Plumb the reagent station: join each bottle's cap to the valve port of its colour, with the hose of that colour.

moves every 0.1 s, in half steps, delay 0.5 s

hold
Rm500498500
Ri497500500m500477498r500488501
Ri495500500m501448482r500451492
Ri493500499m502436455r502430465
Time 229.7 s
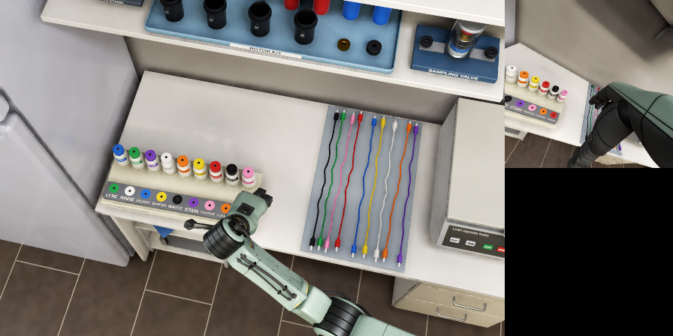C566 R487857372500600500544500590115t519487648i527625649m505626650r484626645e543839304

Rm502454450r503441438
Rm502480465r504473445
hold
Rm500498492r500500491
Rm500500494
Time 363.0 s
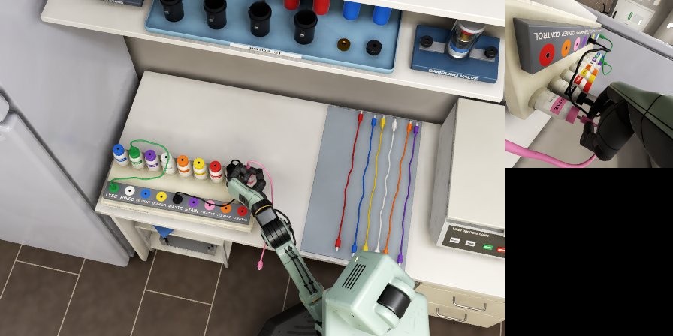C566 R489903432519523595402499519000t523544628i524569632m508554575r487552567e551930315

R502522502499502504500
R502522502499502504500
R504526503499500504500
R504530503
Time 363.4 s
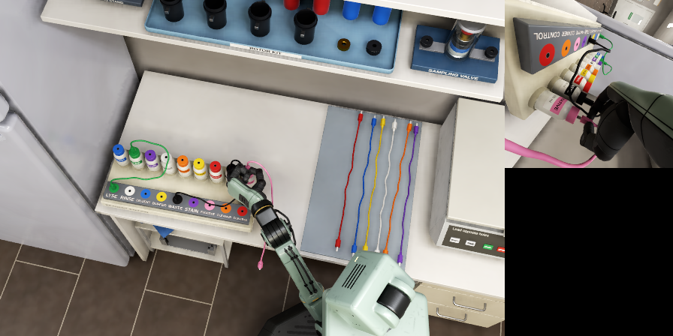C566 R489903432519523595402499519000t522544628i524569632m508554575r487552567e552930314

R504534503498500502500
R503536505498500502500
R505532505500500502500
R503528505496500497500
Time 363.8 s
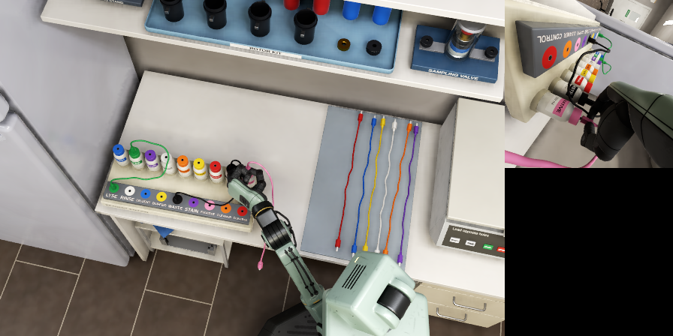C566 R489905432518523596402495520000t521544628i524569633m508554575r487552567e553930312

R501522504i507471479
R501514504495502493500
R499508504496502491500
hold
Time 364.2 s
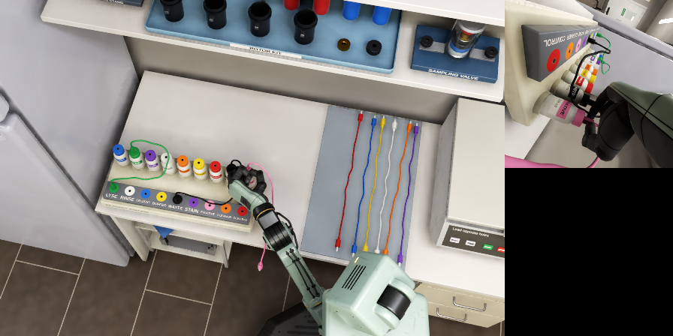C566 R489906432517523596402491520000t519544628i524570633m508554575r487552567e554930310

R502508502
hold
R502508502500500498500
hold
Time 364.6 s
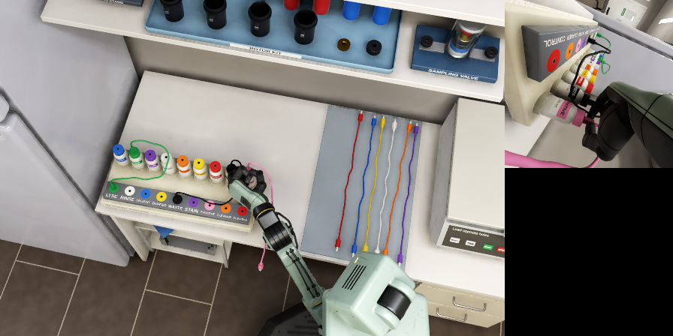C566 R489906432518524595402494520000t519544628i524570633m508554575r487552567e553931312

R500500502500500500500
hold
hold
hold
R500500500
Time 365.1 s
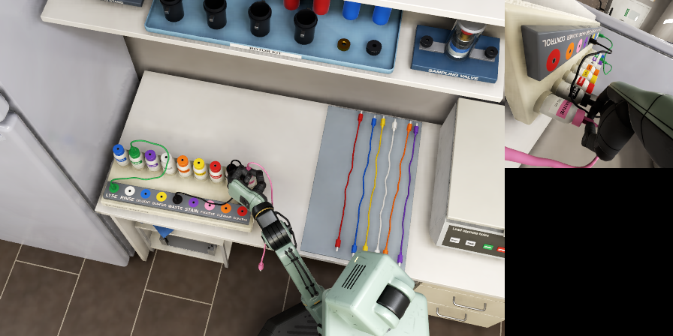C566 R489906432519524595402495520000t520544628i524570633m508554575r487552567e553930312

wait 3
Rt506526484
R500502502t505523487i506475482m500500502r500499501
R500506502500500498500t503510494i503488491m500499506r500498505
R502508502t502496500i500503497m500499510r500496509
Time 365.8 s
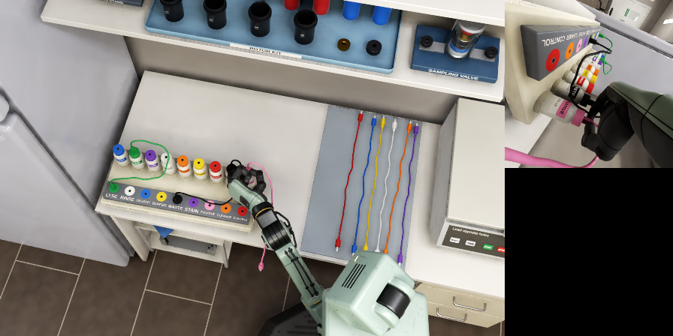C566 R489906432519524595402495521000t520544628i524569633m508554575r487552567e553930312

Rt502492501i500507498m500501509r500498507
Rt502491501i499508498m500500507r500499507
Ri499507500m500500503r500500505
Rt500498500i499502500m500499503
hold
Ri500498500
R498498500
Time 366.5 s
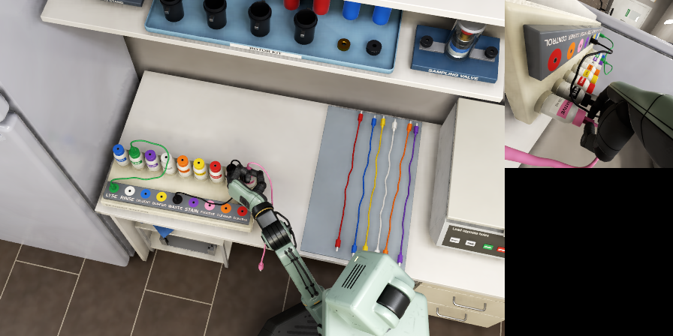C566 R489907432519524595402496521006t522539628i524574630m508554586r487549575e553930312

R496496497
R497496493
R497494483
R495490473i500501501
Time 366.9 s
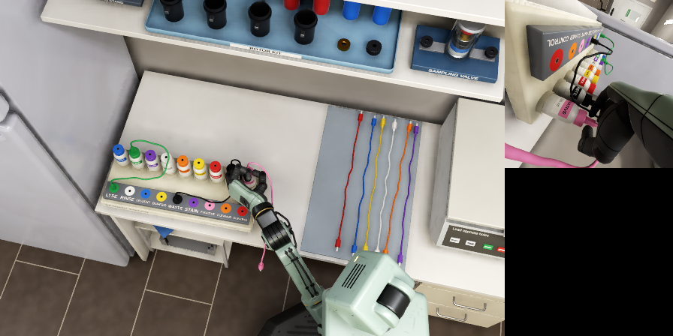C566 R489907432519524595402496521010t522536628i523577630m508553589r487548580e553930312

R494490468
R494494470
R496496481
hold
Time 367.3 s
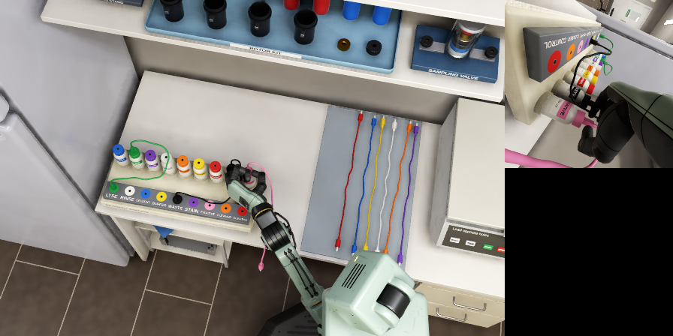C566 R488906430519524595402496520010t522535628i524576630m508553589r487548580e554930311

hold
R498500498
R498498491t500496500i499504499
R497496483t500492501i499507499
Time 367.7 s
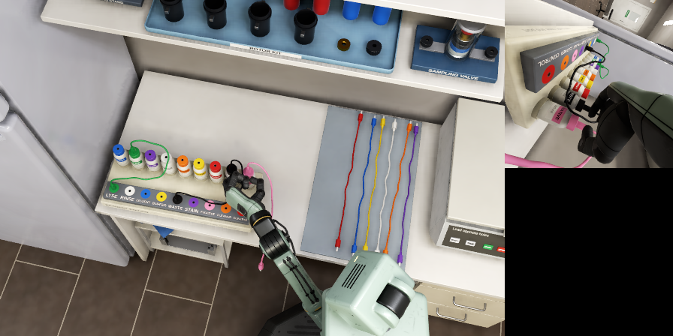C566 R487904424519524595402496521010t522536628i524577631m508553589r487548580e556930309

R495494475t500490502i499510500
R491494462t499489502i498510502
R488492438t497490507i497510508
R483490419t497493507i498507508
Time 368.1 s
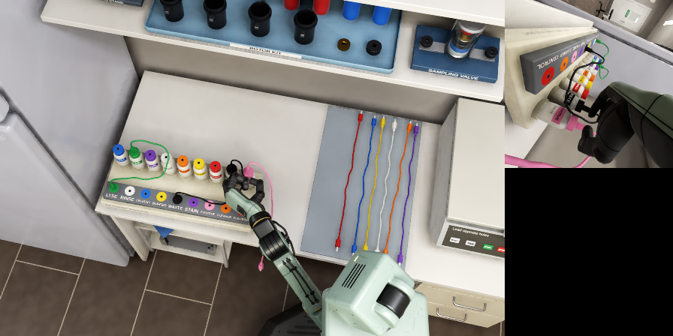C566 R487904424519524595402496520011t522535628i523578631m508553590r487548580e556930309

R481488411i498505506
R482488413t499498503
R483490419i500501501
R484490427
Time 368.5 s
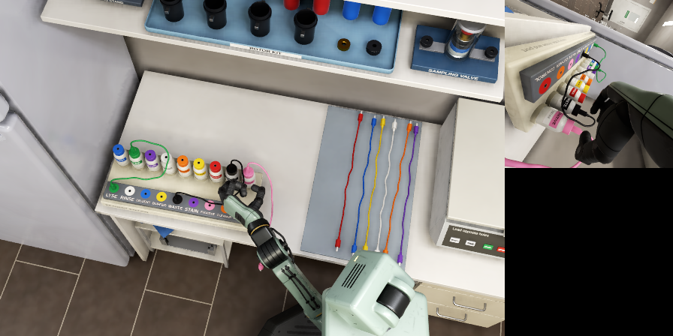C566 R485903415519524595402496520031t521522632i521591634m508553590r487548580e559930306

R488494445t501499500
R495496473498500500500
Rt500499500
hold
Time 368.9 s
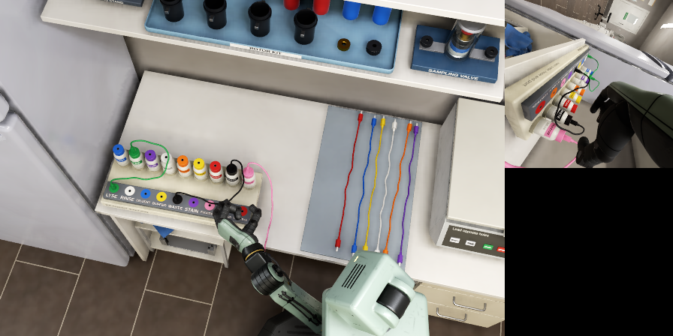C566 R481900395519524595402496520038t519517638i520596640m508553590r487548580e566930305

R498502500
hold
R501504496t501503495i501497495
R505514487498502500500t502507490i502494490
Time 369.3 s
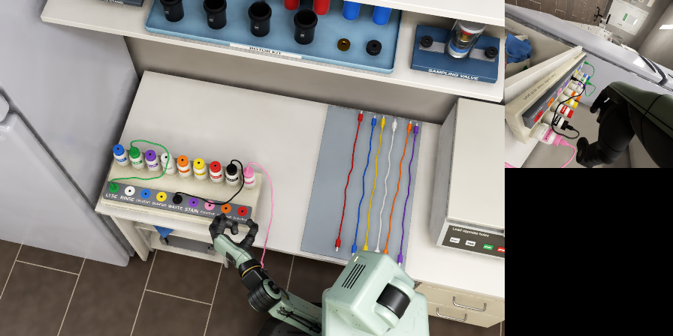C566 R480899388519524595402496520039t520516638i520596640m508553590r487548580e567930306

R510528471494506499500t503509492i502491492
R516546452488508500500t502510495i502491496
R520562441486510499500t500503501i500496500m500500499r500500499
R522574441484512499500t499496502i500499500m499500500r499500500
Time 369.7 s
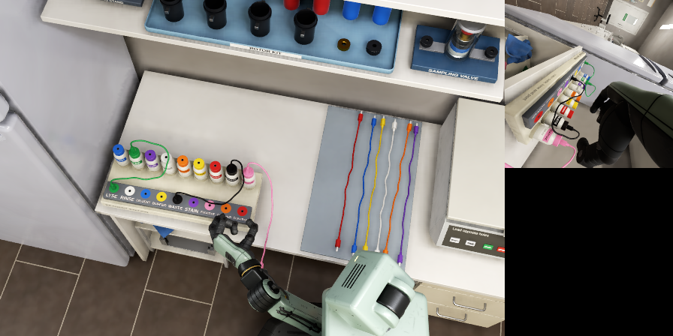C566 R480900388519524595402496520037t520517637i520595639m508553590r487549580e567930306

R520580449482514499500t500497500i500498500r500499500
R519580465484512499500t501500498m500500501r500500501
R519582477484512499500t501503498
R517584485484512499500t500505499
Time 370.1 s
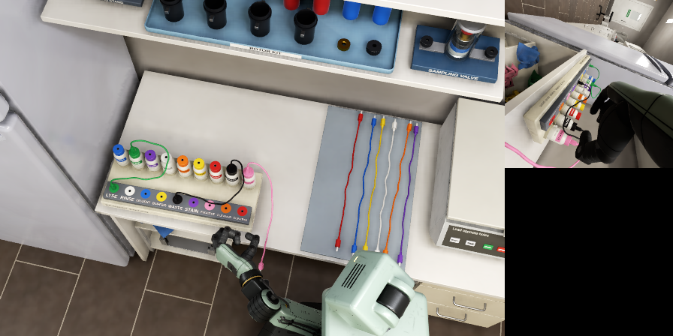C566 R483909378524531592403498526022t522528629i523584631m508553589r487549580e574929308

R514582489486510499500t500507498i501493497m500500499r500500499
R516582491486510497500t499500500i500499500m500500499
R516582491486510499500t500501500i500501500m500499500
R514576491486510499500t500500501m500500501
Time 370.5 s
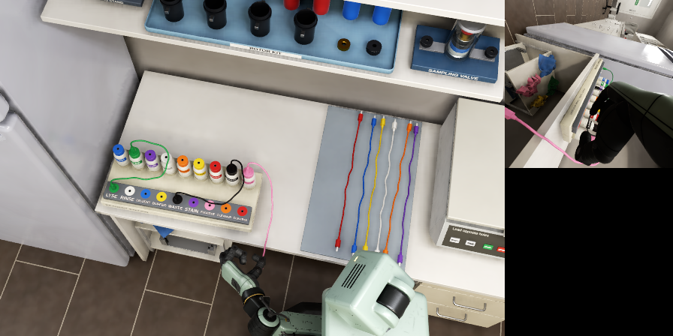C566 R488928369532541585406502534023t522526629i523583631m508553590r486548580e579927310

R514564491488508500500
R509544494492506500500
R505526497
R502510498496500499500
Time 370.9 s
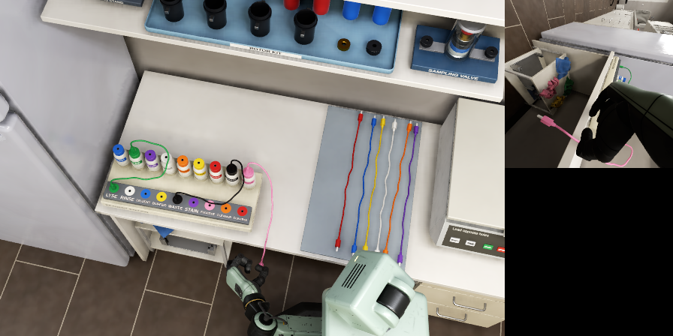C566 R492946367539549578409507541018t522529628i523581630m508552589r486548579e582927310

hold
R500500500
hold
R502504502
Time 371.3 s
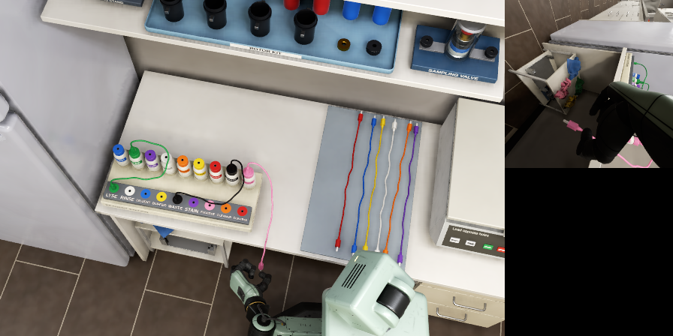C566 R494957365543553573411510545018t522531629i523582630m508552590r487548579e582927310

R503514507500502502500
R508522510499504504500
R511524514501504504500
R513524519501502504500
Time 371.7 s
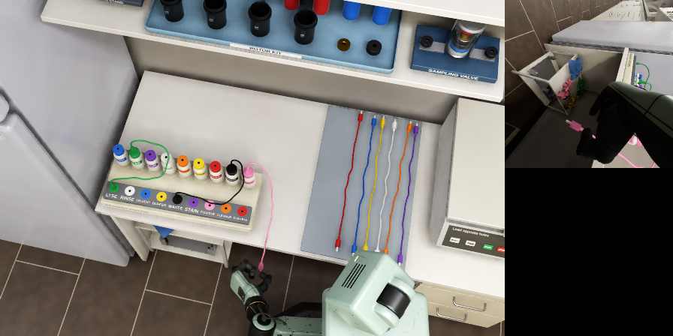C566 R494957365543554572411510545018t522531629i523582630m508552590r487548579e583926310

R512516521
R512508521
R509506516
R506504511
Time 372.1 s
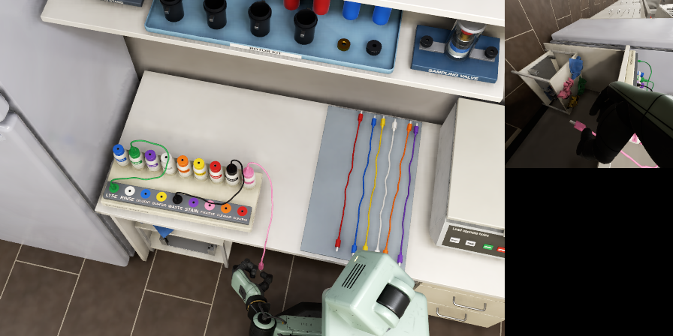C566 R496961367543555572412509547018t522531629i523582630m508552590r487548579e584926308

hold
hold
R500500500
hold
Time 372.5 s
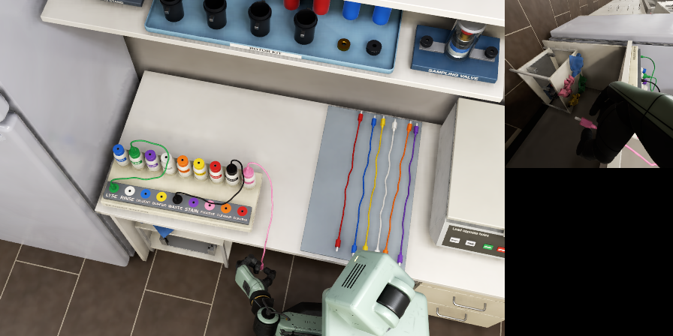C566 R498964372543555571412507547018t522531629i523582630m508552590r487548579e586925306

Rt500503500i500498500
Rt500505500i500495500
hold
Ri500495500
Ri500495500
Rt500501500i501495500
Rt500502500i501495500
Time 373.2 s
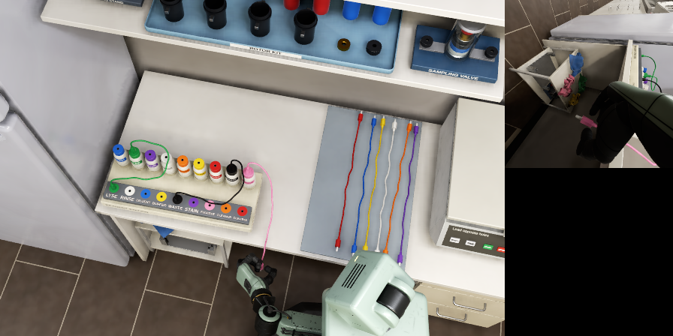C566 R498964372543555572412507547016t522532629i523581630m508552590r487548579e586925305

Rt500503500i500495500
Rt500503500i500495500
Rt500503500i500495500
Rt500501499i500498499
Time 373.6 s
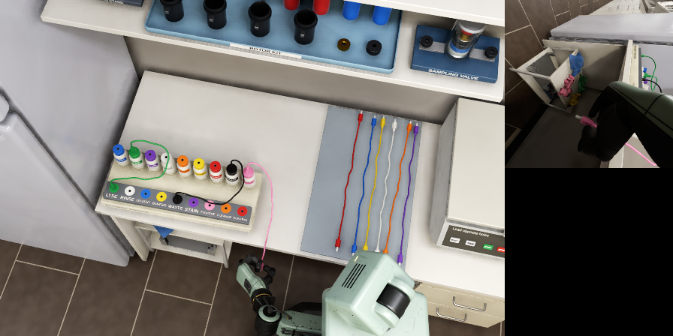C566 R498964372543555572412507547009t522536629i524575630m508552590r487548579e586925305

Rt501511494i502489494m500500497r500500498
Rt503521488i504481487m500499496r500500496
Rt504525485i505478484
Rt504524486i505480486m500500496r500500496
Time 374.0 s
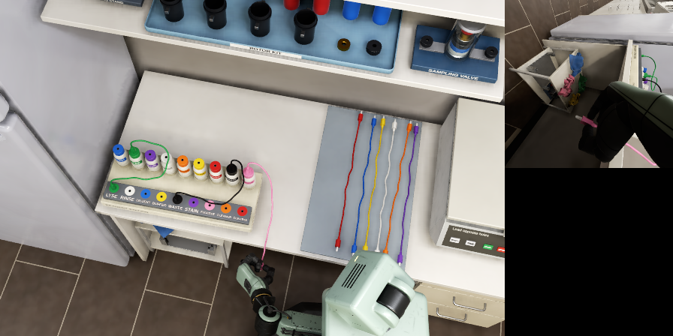C566 R498964372543555572412507547004t522538629i524569631m508552590r487548579e586925305

Rt504525486i504478486m500500496r500500497
Rm500500496r500500497
Ri505478487m500500496r500501497
hold
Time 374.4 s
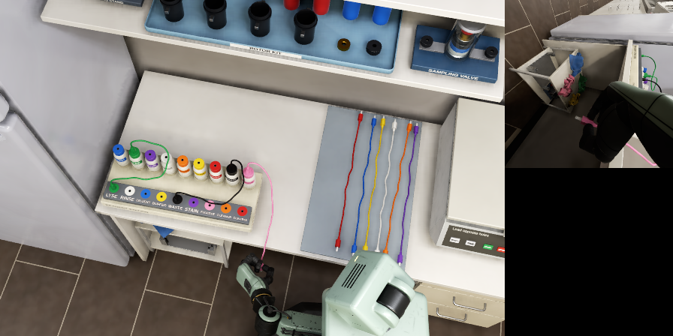C566 R498964372543555572412507547000t522540627i525566629m508552587r487548576e586925305

Rm500500496r500501497
hold
Ri505478485m500501497r500501498
R500498500
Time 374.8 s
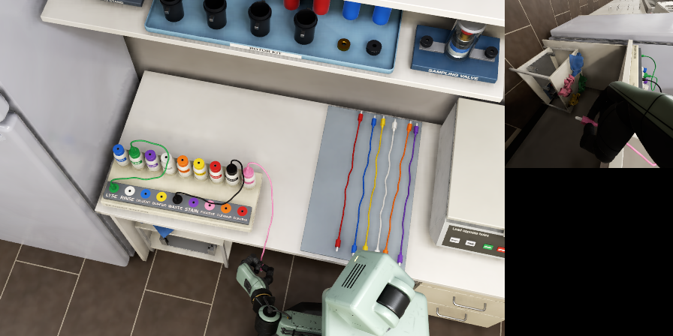C566 R498964372543555572412507547000t521541628i525566629m508552582r487548573e586925305

R498492498m500502498r500502498
R497484495
R496474491
R496470491
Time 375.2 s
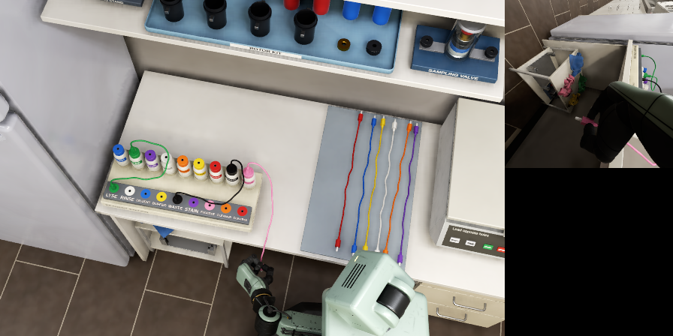C566 R498964372543555572412507547000t521541628i525566629m508552578r486550569e586925305

R497476493
R499486496
R498494498
hold
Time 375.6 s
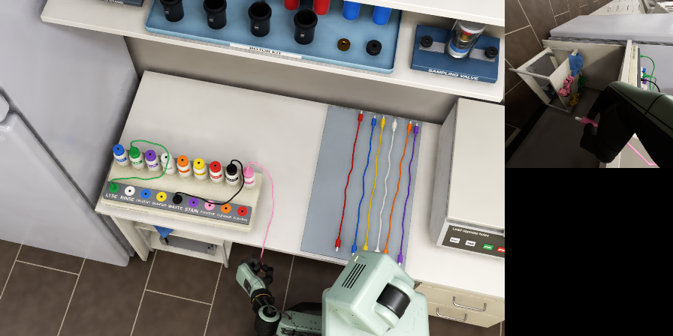C566 R498962372543555572412507547000t521541628i525566629m508554576r486552567e586925306

hold
R493488503502498500500
R483472505504496501500t506525485i505478486
R468448506508494502500
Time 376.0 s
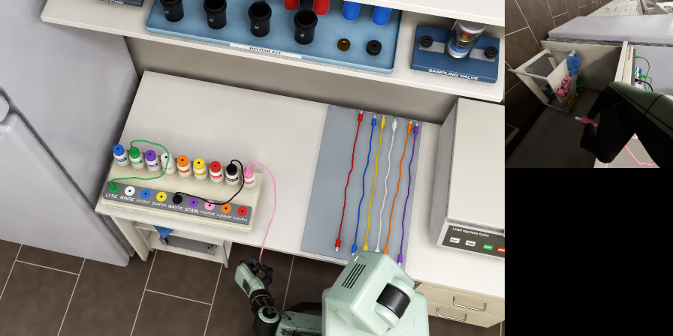C566 R497957370543555572412507547000t521541628i525566629m508554576r486552567e585926307

R455428510512492502500
R448418514516490503500
R443412519518488503500
R440416525518488503500
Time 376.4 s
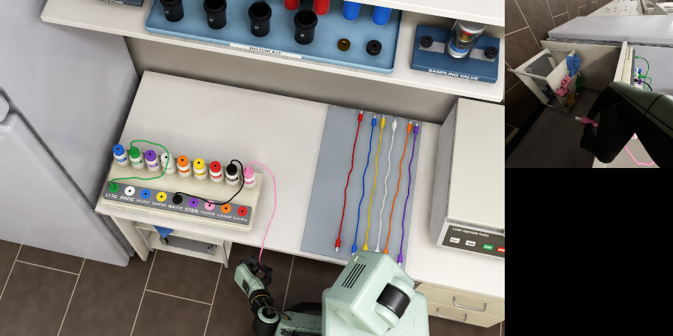C566 R496955370542555573412507546000t521541628i525566629m508554576r486552567e584926307

R438420535518488503500
R437424543518488501500
R436426545518488503500
R434426544518488503500
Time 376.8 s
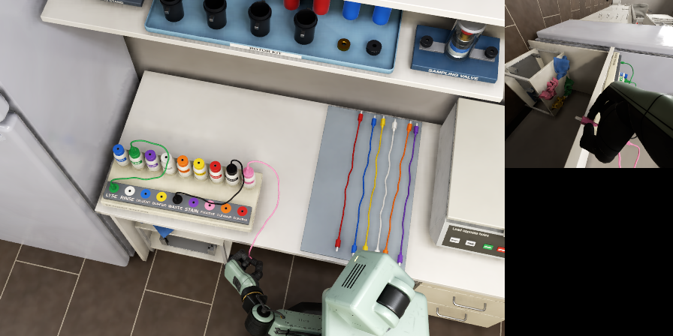C566 R486939373536548580409501540000t522541628i525566629m508554576r486552567e575928308

R436428547516488503500
R442434548516488503500
R450444549516490503500
R466466548512492502500
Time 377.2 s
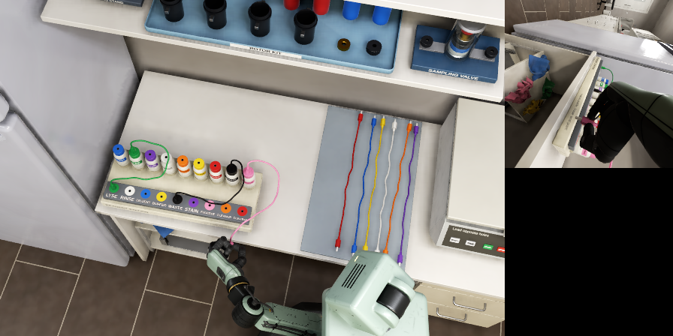C566 R472921382528538588405495532000t522541628i525566629m508554576r486552567e561930309

R483486546506494501500
R495500536
R502506523
R504506511
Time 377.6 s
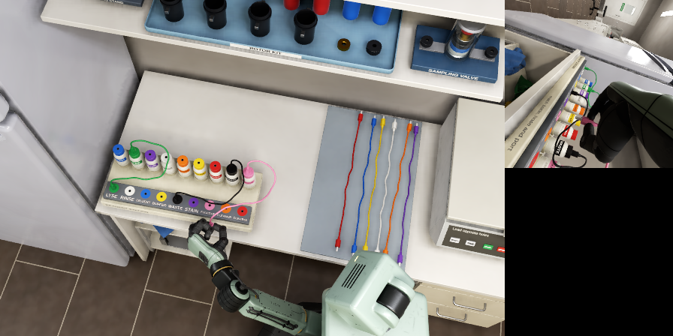C566 R458906392520528594403489524000t522541628i525566629m508554576r486552567e547930313

R502502502
hold
hold
R500512500
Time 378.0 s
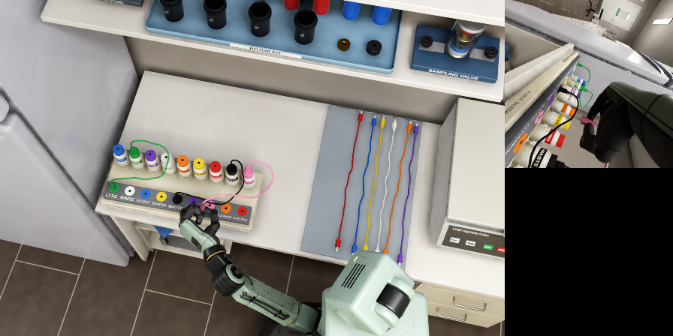C566 R454902401517524596403488520000t522541628i525566629m508554576r486552567e544930314

R500528500502498500500
R502544500
R502554502502500498500
R502556509
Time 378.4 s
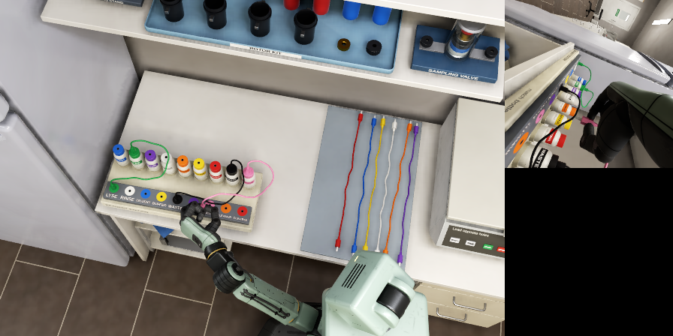C566 R454903402517524596403488520000t522541628i525566629m508554576r486552567e545930314

R503550515
R505534525
R508520534
R508508534
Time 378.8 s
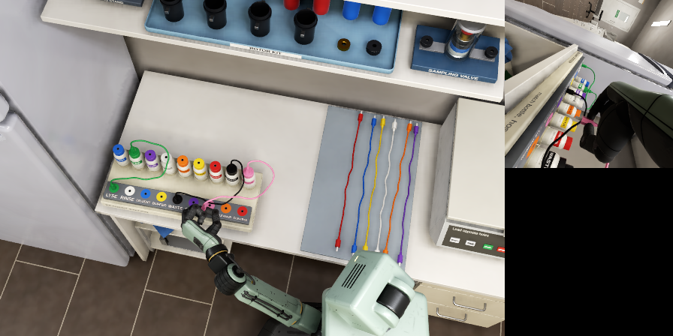C566 R455912402516523596403488519000t522541628i525566629m508554576r486552567e549930313

R506502530
R506500524
R504500513t504526485i505476484
R501500504
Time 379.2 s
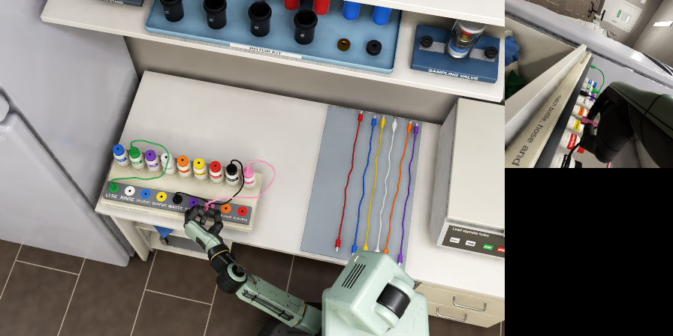C566 R456920408517522596403488520000t522541628i525566629m508554576r486552567e551930312

hold
hold
R500502500
R500504500
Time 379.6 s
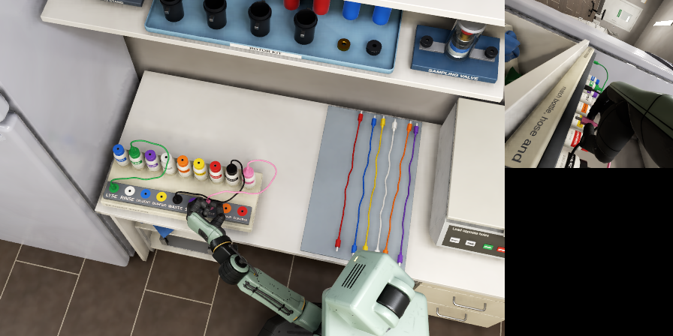C566 R457920413516522596403488519000t522541628i525566629m508554576r486552567e550930313

R500506500
R500508500500500502500
R500510500
R500510500
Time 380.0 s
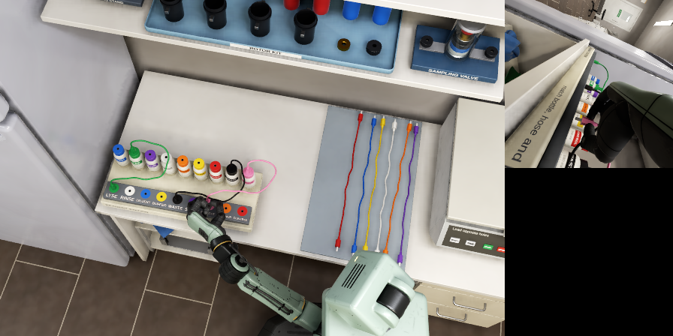C566 R457920413516522596403488519000t521541628i525566629m508554576r486552567e550930313

R502508500
hold
R502506500498500500500
hold
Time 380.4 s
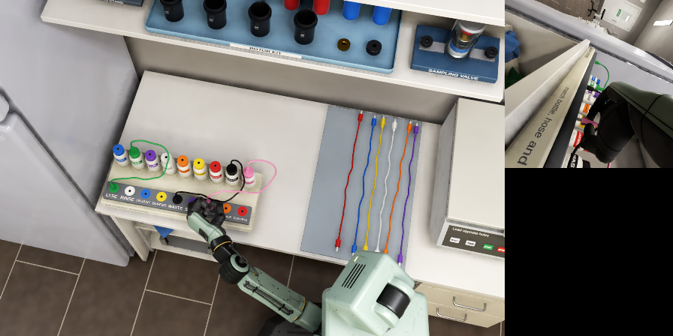C566 R457922413516523596403487519000t521541628i525566629m508554576r486552567e550930313

hold
R504510501
R504514501500500500500
R506516501
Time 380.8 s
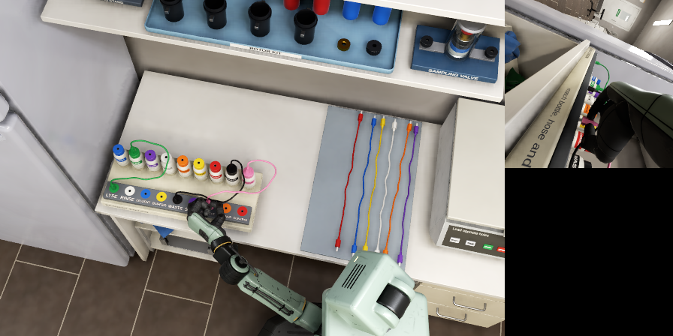C566 R457922413516523596403487519000t520541628i525566629m508554576r486552567e550930313

R506520501
R506522503
R508524502500500500500
R510528502
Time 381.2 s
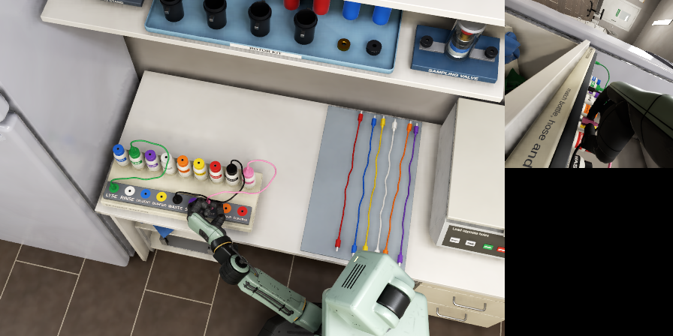C566 R457923413516523596403486519000t520541628i525566629m508554576r486552567e551930313

R507530504
R507528504
R510530502
R510528502
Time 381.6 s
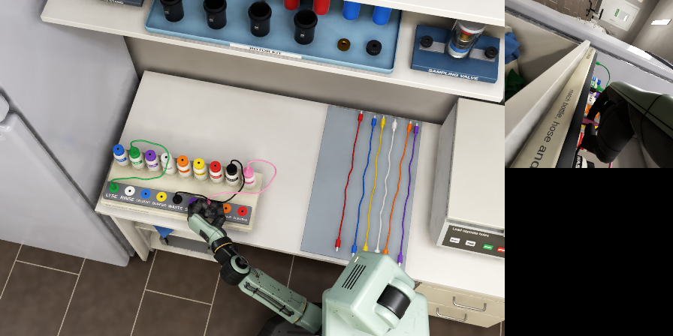C566 R457924412515523596403485519000t519542627i525567630m508554576r486552567e552930312

R509530504498500498500
R507524504
R507518504
R506512503
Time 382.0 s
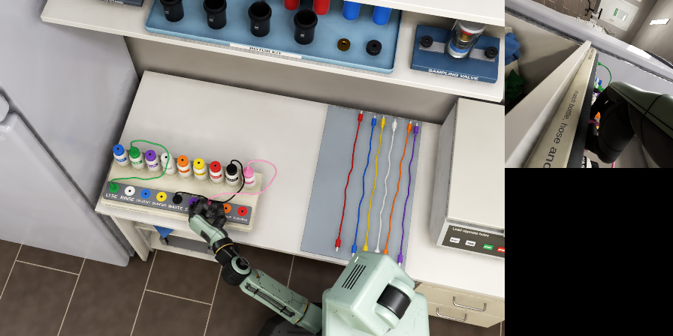C566 R457926413515523596403484519000t516543626i525567630m508554576r486552567e552930312

R506506503499500494500
R506506503
hold
hold
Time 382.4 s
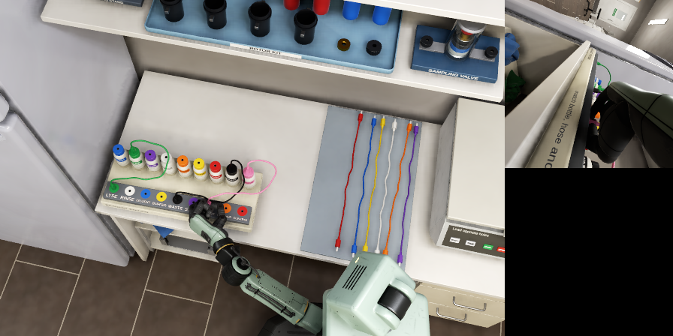C566 R457926413514524596403484519000t516543626i525567630m508554576r486552567e552930312

R500500500500500500500
hold
hold
hold
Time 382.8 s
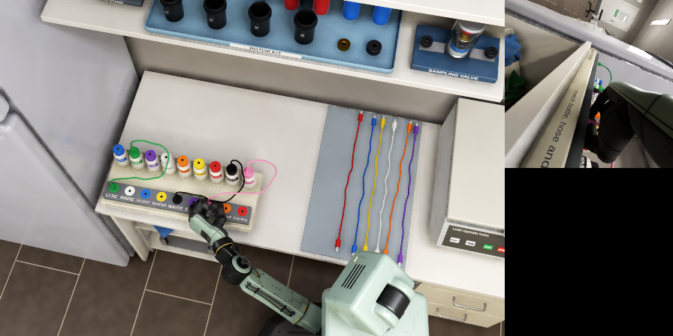C566 R457926413515524596403485519000t517543626i525567630m508554576r486552567e552931312

R500500500500500500500
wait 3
Rt505518491i503481489
R502504500500500498500t502505498i501494497
R504506503501502496500t500499500i500499500
R506506503i500500499
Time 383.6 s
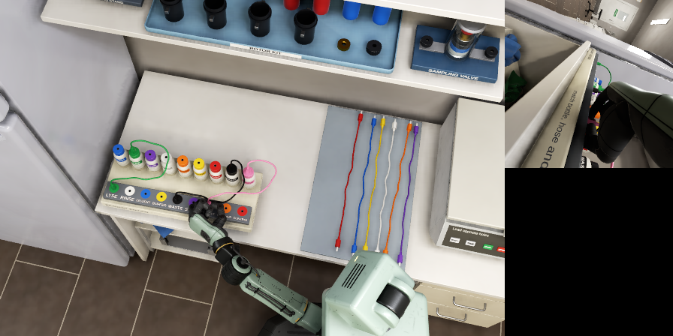C566 R457926413515524596403485519000t517543627i525567631m508554576r486552567e552930312

Rt501500500i500500499
Rt501500499i500500499
R502504500t501497500i500502500
Rt502492502i499508499m500499505r500498504
Rt503489503i498512499m500499507r500499506
Rt503489503i497513499m500500507r500499507
